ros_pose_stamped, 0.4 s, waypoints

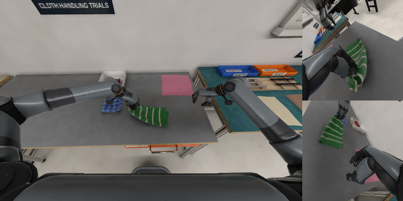R 513 -308 941, 0 0 -100, 57 82 0, 34, tips 17 21 123, 26 72 125, 6 72 124, -15 72 121. L 500 116 900, 1 4 -100, 1 100 4, 0, tips 16 -37 124, 24 -52 125, 6 -51 125, -13 -47 121. Base. Head 0 52. Camera 125 0 1460, 62 0 -79, 0 -100 0
right_pose: {position: {x: 0.5128, y: -0.3084, z: 0.9410}, orientation: {x: -0.298, y: -0.955, z: 0.002, w: 0.001}}
right_gripper: {position: 0.0338}
right_thumb: {thumb_x: 0.0168, thumb_y: 0.0215, thumb_z: 0.1233}
right_index: {index_x: 0.0258, index_y: 0.0721, index_z: 0.1245}
right_middle: {middle_x: 0.0056, middle_y: 0.0716, middle_z: 0.1244}
right_ring: {ring_x: -0.0149, ring_y: 0.0724, ring_z: 0.1212}
left_pose: {position: {x: 0.5004, y: 0.1158, z: 0.9004}, orientation: {x: 0.003, y: 1.000, z: 0.022, w: 0.004}}
left_gripper: {position: 0.0000}
left_thumb: {thumb_x: 0.0157, thumb_y: -0.0371, thumb_z: 0.1243}
left_index: {index_x: 0.0239, index_y: -0.0520, index_z: 0.1252}
left_middle: {middle_x: 0.0056, middle_y: -0.0512, middle_z: 0.1249}
left_ring: {ring_x: -0.0126, ring_y: -0.0474, ring_z: 0.1208}
base: {forward: 0.0000, left: 0.0000, turn_left: 0.000}
head: {pan: -0.002, tilt: 0.908}

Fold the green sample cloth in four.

right_pose: {position: {x: 0.5130, y: -0.3084, z: 0.9409}, orientation: {x: -0.298, y: -0.955, z: 0.002, w: 0.001}}
right_gripper: {position: 0.0341}
right_thumb: {thumb_x: 0.0170, thumb_y: 0.0219, thumb_z: 0.1233}
right_index: {index_x: 0.0257, index_y: 0.0721, index_z: 0.1245}
right_middle: {middle_x: 0.0056, middle_y: 0.0718, middle_z: 0.1244}
right_ring: {ring_x: -0.0153, ring_y: 0.0723, ring_z: 0.1213}
left_pose: {position: {x: 0.5007, y: 0.1516, z: 0.9039}, orientation: {x: 0.003, y: 0.998, z: 0.059, w: 0.002}}
left_thumb: {thumb_x: 0.0188, thumb_y: -0.0598, thumb_z: 0.1154}
left_index: {index_x: 0.0229, index_y: -0.0399, index_z: 0.1202}
left_middle: {middle_x: 0.0056, middle_y: -0.0447, middle_z: 0.1217}
left_ring: {ring_x: -0.0131, ring_y: -0.0471, ring_z: 0.1205}
head: {pan: 0.000, tilt: 0.908}
